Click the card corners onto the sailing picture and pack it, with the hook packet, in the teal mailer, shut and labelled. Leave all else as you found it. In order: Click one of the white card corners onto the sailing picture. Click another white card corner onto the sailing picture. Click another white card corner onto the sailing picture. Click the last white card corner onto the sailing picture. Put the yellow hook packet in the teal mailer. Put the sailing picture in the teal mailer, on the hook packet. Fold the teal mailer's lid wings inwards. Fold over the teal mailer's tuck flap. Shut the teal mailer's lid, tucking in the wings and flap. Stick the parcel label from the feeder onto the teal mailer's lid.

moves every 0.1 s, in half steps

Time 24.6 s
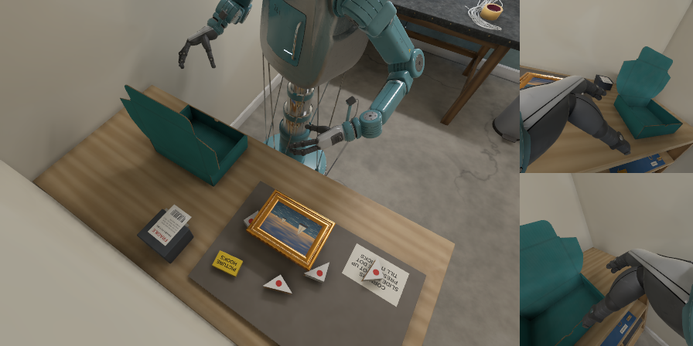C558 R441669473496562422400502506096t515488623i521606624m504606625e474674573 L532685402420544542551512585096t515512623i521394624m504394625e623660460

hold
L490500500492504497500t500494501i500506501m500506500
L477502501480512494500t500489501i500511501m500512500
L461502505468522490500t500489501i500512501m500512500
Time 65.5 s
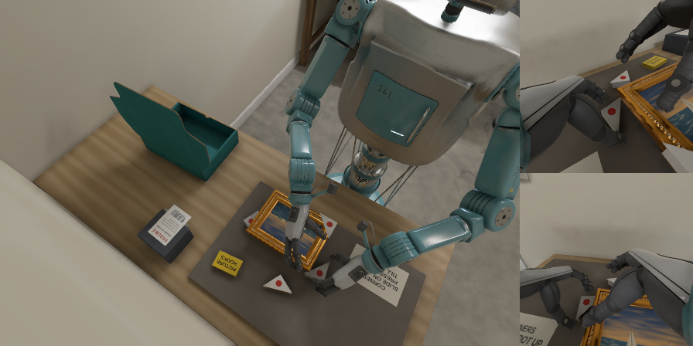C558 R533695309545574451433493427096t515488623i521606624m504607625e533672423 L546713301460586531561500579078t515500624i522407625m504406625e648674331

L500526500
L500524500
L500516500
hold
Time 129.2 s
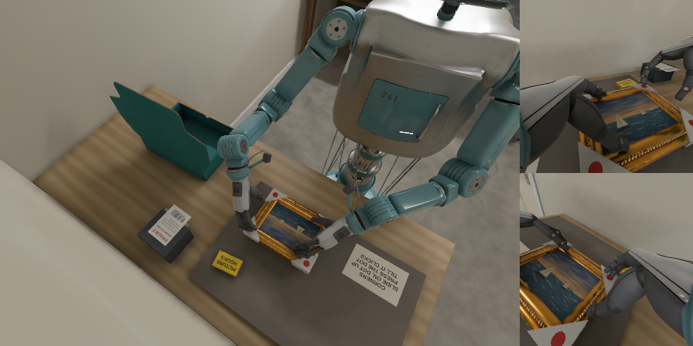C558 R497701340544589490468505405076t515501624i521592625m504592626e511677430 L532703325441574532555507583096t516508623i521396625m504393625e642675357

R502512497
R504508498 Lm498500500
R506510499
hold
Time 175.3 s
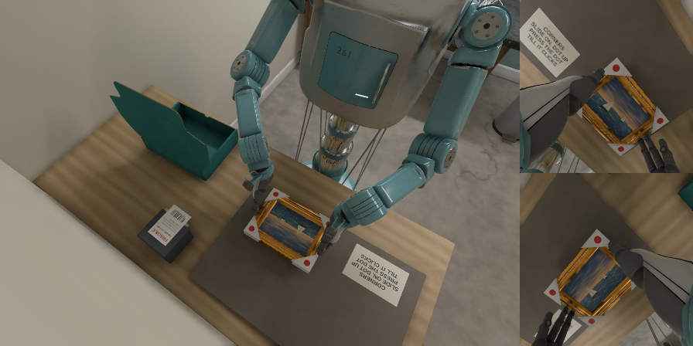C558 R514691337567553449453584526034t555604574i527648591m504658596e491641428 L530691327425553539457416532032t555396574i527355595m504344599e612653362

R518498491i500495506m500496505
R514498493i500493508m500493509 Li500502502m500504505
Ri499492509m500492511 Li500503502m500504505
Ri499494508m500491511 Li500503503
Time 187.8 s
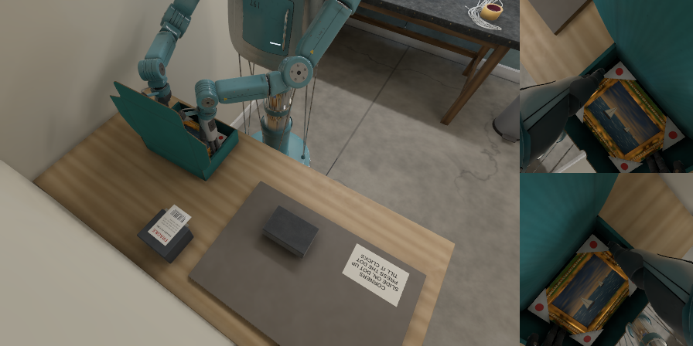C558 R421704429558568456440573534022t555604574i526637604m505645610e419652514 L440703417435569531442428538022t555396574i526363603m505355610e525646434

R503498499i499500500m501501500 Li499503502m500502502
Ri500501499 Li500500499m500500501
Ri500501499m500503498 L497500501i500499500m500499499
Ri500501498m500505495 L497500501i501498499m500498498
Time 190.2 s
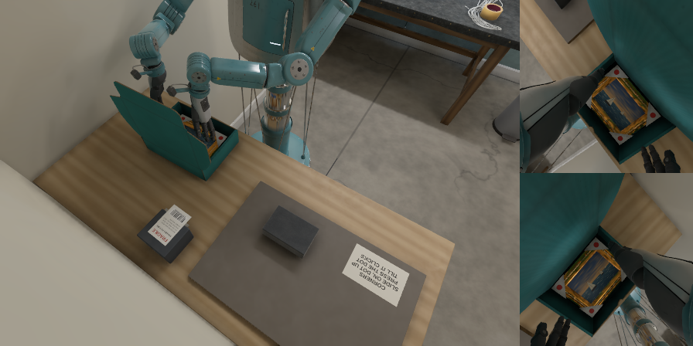C558 R424681427559567456441574533030t555604574i527643597m504653602e415647511 L437681419434568531443427537028t555396574i526359600m505347602e524641430

hold
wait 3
Lt503502501i500499499
Lt519519512i499507507m499506506
Lt522547530i497520517m499518515
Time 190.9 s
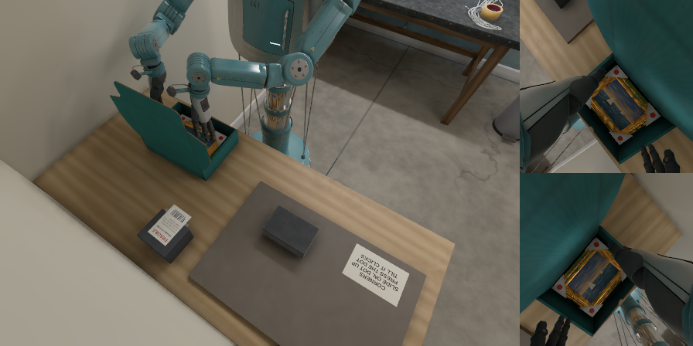C558 R424681427559567456441574533030t555604574i527643597m504653602e415647511 L437681419434568531443427537029t557397575i526359600m505347602e524641430

Lt501576545i496531522m499534521
Lt457592541i496524516m500536517
Lt445574523i498518509m500526509
Lt456546505m500515502
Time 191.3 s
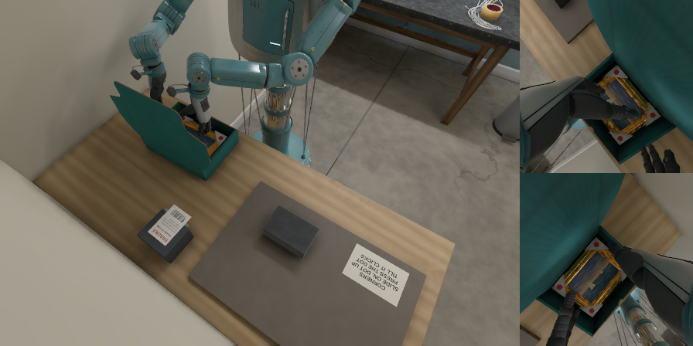C558 R424681427559567456441574533030t555604574i527643597m504653602e415647511 L437681419434568531443427537088t541491626i522390622m504387625e524641430

Lt480521497
Lt491509498
Lt493503499m500501500
hold
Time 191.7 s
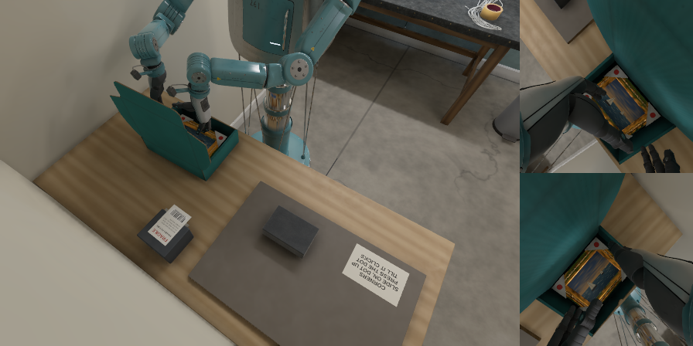C558 R424681427559567456441574533030t555604574i527643597m504653602e415647511 L437681419434568531443427537096t520512623i522394624m504393625e524641430

hold
Rt504498501i500499501
Rt518483511i498491510m500494506
Rt522455529i497482517m500482515
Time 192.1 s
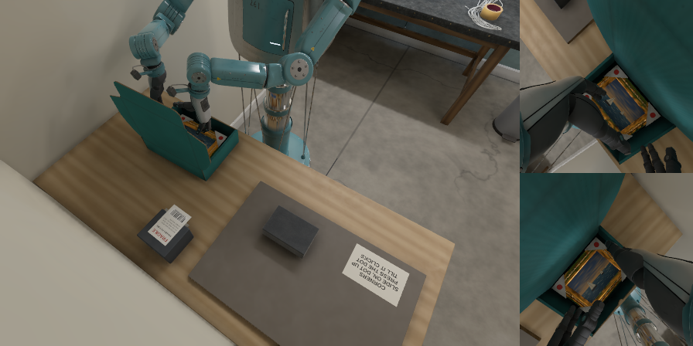C558 R424681427559567456441574533034t566596579i526639602m504650605e415647511 L437681419434568531443427537096t516512623i522394624m504393625e524641430

Rt502426544i495467524m500469520
Rt460409542i496474517m500466516
Rt440422523m500473508
Rt454457508i499491504m500483504
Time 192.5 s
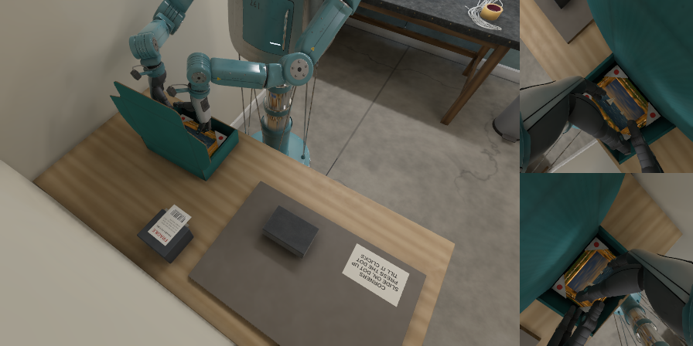C558 R424681427559567456441574533088t542510626i521611622m505615624e415647511 L437681419434568531443427537096t516512623i522394624m504393625e524641430

Rt479480498m500491502
R503498499t491490497 L500500500
R503498499499498502500t493487496e509508497 Lt505499501
Rt489487495e527522492 Lt506499501
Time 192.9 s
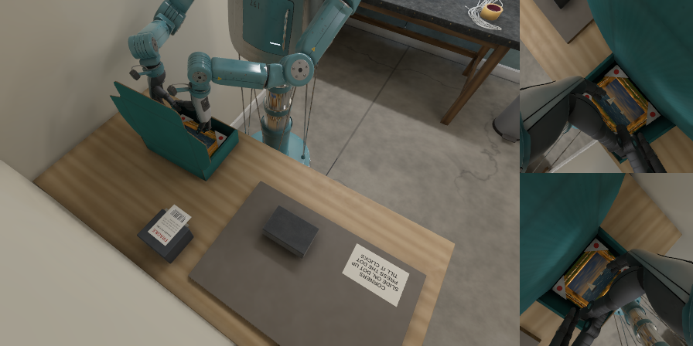C558 R423681427559567455441574533096t523493625i521606624m505607626e415647511 L437681419433567532444427538096t510514622i522394624m504393625e525641430

R506498499t486488495e542530488 Lt508498501
Rt486491495e549532485 Lt509497502
Rt487493496e552530484 Lt510496502
Re553526483 Lt511495502
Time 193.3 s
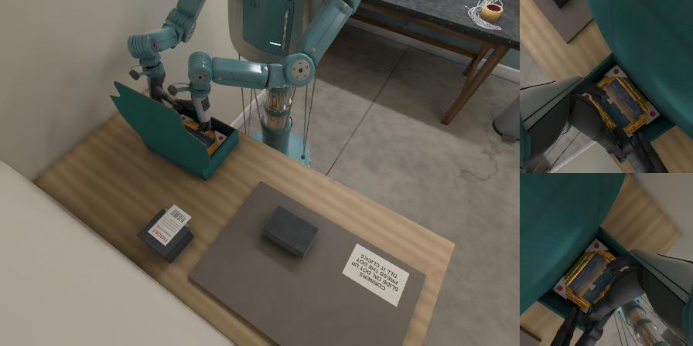C558 R423681427559567455441574533096t517487623i521606624m505607626e424653508 L437681419433567532444426538096t510515621i522394624m504393625e525641430

R506500502t489494496 L497504498499498497500t513494502
Rt489494496e519510496 Lt514494502
Lt514495502
Rt489494496 Lt514495502
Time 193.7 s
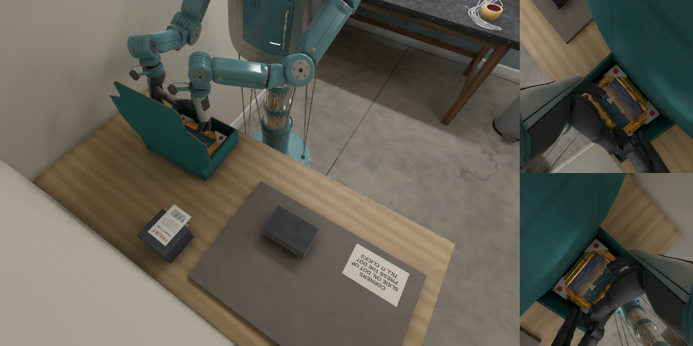C558 R423681427559567455442574534096t515486622i521606624m505607626e429655506 L437681420433567532445426539096t512513622i522394624m504393625e525642430

Lt515495502
Rt488494496 Lt515494502
Rt488495496 Lt516494502
Lt516494502
Rt488496496 Lt516494502
Lt517494501
Rt489494496 Lt517493501
Rt490493496 Lt517493501
Rt491493496 Lt517493501
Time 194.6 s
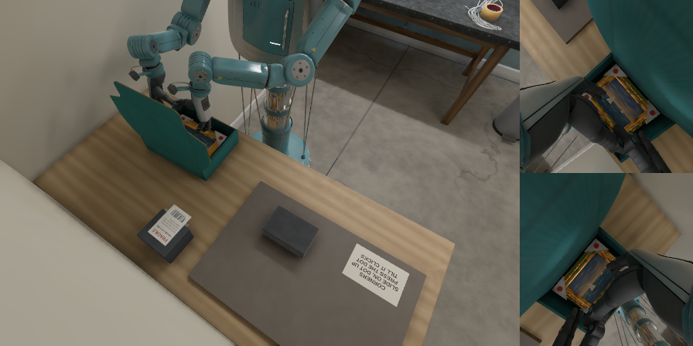C558 R423681427559568456442574534096t516487623i521606624m505607626e429655505 L437681420433567532445426539096t515512622i522394624m504393625e525642430

Rt492495496 Lt516495501
Lt513496501
Rt492495496 Lt510496500
Rt494493496 Lt508496500
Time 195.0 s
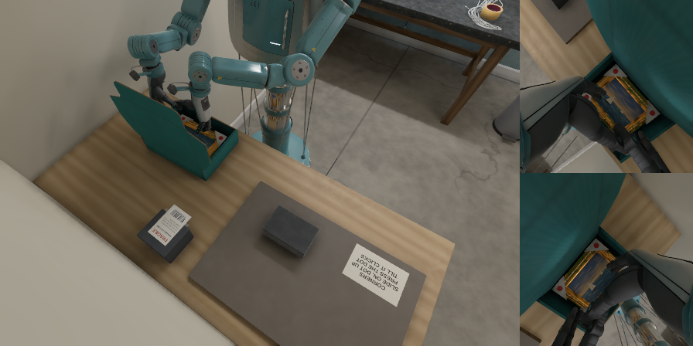C558 R423681427559568456441573534096t518486622i521606624m505607626e429655505 L437681420433567532445426539096t515512622i522394624m504393625e525642430

Rt491499498 Lt507496500
Rt497496498 Lt504496501
Rt493499498
Rt493500499 Lt506496501
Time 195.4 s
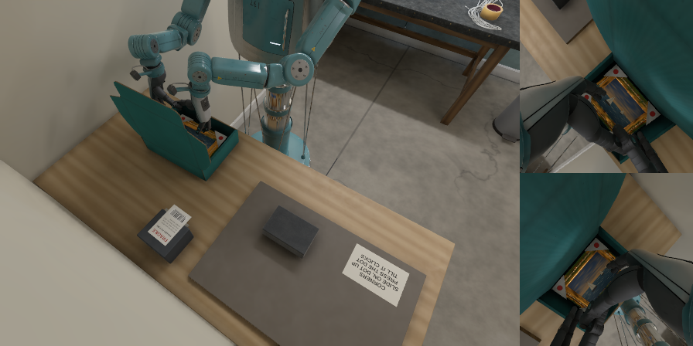C558 R424681427559568456441573534096t520486621i521606624m505607626e429655506 L437681420433568532444427539096t513512622i522394624m504393625e525641430

Rt494500499 Lt506496501
Rt494498499 Lt505496501
Rt492495497
Rt492500499
Rt492499499 Lt508498501
hold
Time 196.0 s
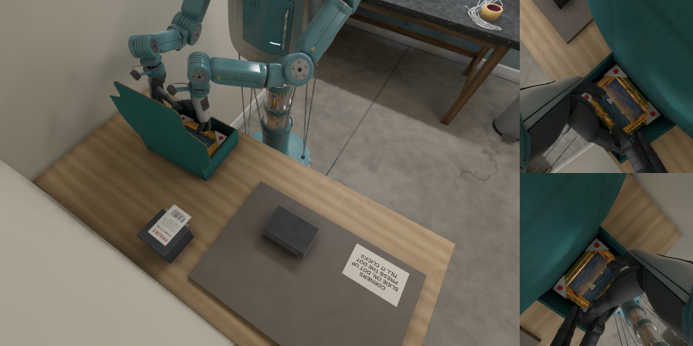C558 R424681427559568456441573533096t518487621i521606624m505607626e429655506 L437681420434568532444427539096t510510622i522394624m504393625e524641430

R498498503t495504502i500497501m500496500 L502494494t506492503i500507501m500504500
R483484508493498503500t496511502i500491501m500491499e479498517 L505468489499498502500t505492503i500509501m500510500
R466470511486496507500t497507503i500493502m499500500e463494530 L508438481498500503500i500508501m500512500
R448456513480496508500t497514504i500494502m500497500e459494535 L513408477495500504500t505496501i500505500m500506500e508464467
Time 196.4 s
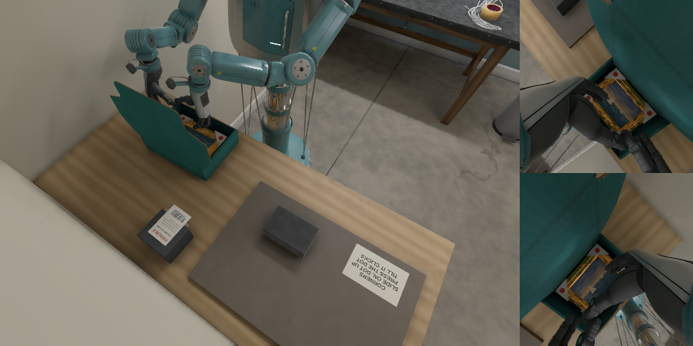C558 R421678427558567453439573530092t518492623i521599626m504601625e426654508 L438675418433567531445427540087t510504624i521403625m504402625e525640428

R439448514476494510500t497500501i500498500m500497500e462494535 L516388472494500505500t505498500m500504500e515442450
R432444514473494511500t499500500i500497500m500496500 L518382474493502507500t501498500e520426441
R431442513473496511500i500500499m500496500 L523386470492504509500t500494501i500505501m500504501e529422443
R431442513473496511500t499500499i500500498m500496500 L538402455487506513500t500499500i500501500m500501500e549444449
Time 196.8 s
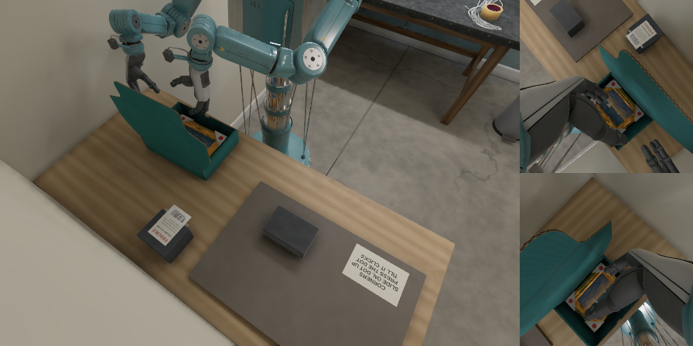C558 R407666430555562444433573514085t516496625i521593628m504598625e418652515 L441651412430566528449427545079t515500625i521406625m504406625e529626417

R431440513473496511500t500502500m500496500 L554426435479508517500e572472455
R432440512473496511500t500505501i500502499m500498500 L568460418473510523500i500498500
R432442512475496512500t501524501i500493502m500492500 L573486410470512526500m500499500
R434444511476496510500t500500499i500500499m500499500 L576508406469512527500i500499500e617542488
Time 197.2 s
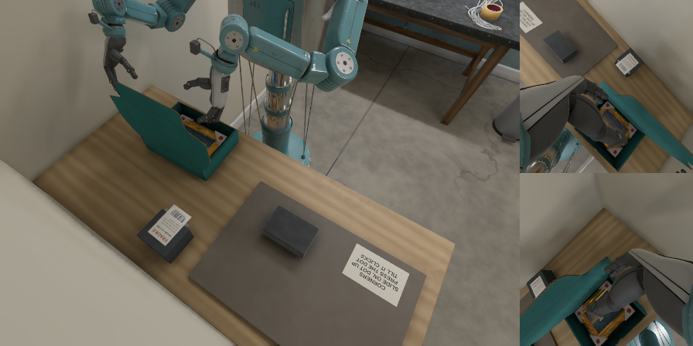C558 R391652432552554433426567497069t516509626i521592627m504592625e412650520 L456641394421557521466430563079t515500625i521406626m504406625e548625409

R437448511477496509500t500504500i500496500m500498500 L572518411470512526500
R448458508480496508500t500513499i500488499m500495500 L560526429477508520500
R462468506486498507500t500494499i500503499m500502500 L540524452484506513500
R481484504 L519516476491502506500
